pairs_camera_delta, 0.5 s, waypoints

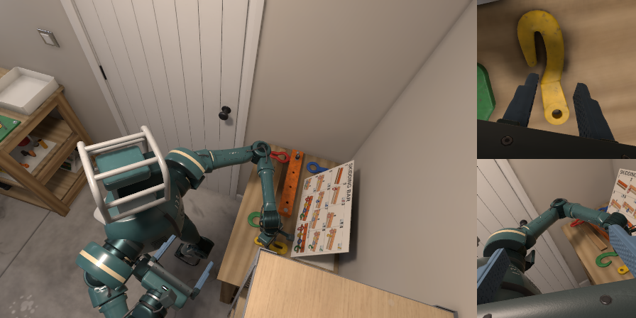R -125 245 692, 45 -58 68, 83 55 -8, 110. L 139 364 1162, 8 65 76, -66 60 -45, 40. Base. Camera 2063, 7 -56 -83

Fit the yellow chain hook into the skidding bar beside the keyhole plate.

R: position x=+0 y=+0 z=+0 | L: position x=-5 y=+18 z=+29 rotation rx=+6.5 ry=-5.8 rz=+6.0 | base forward=+0 left=+0 turn_left=+0.0
